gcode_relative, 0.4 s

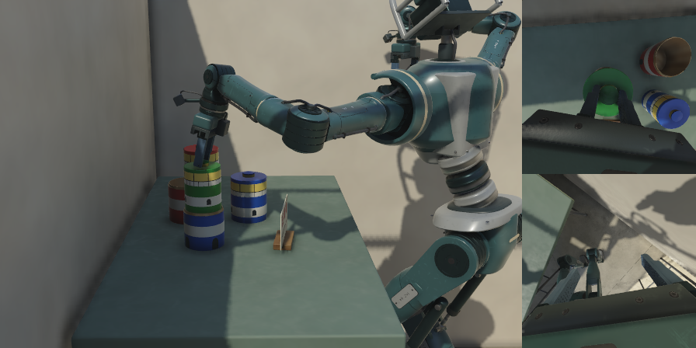R 340 -340 335, 0 0 -100, 0 -100 0, 110. L 389 524 219, 22 11 -97, 42 -91 0, 32. Base. Camera -741 1547 602, 65 -71 -27, -74 -67 0

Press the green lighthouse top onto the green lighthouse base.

T2 G91 G1 X-0.2 Y0.5 Z-11.5 A0.0 B0.0 C0.0 S48.3
